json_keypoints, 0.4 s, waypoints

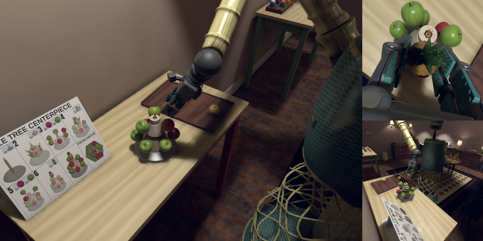R 693 13 233, 52 1 -86, 2 -100 0, 42. Camera 514 808 866, 13 -75 -65, -98 -20 3
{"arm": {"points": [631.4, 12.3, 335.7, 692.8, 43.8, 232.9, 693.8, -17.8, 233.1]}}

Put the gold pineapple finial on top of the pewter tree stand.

{"arm": {"points": [635.4, 10.0, 335.5, 697.0, 38.2, 232.6, 697.9, -17.7, 233.0]}}
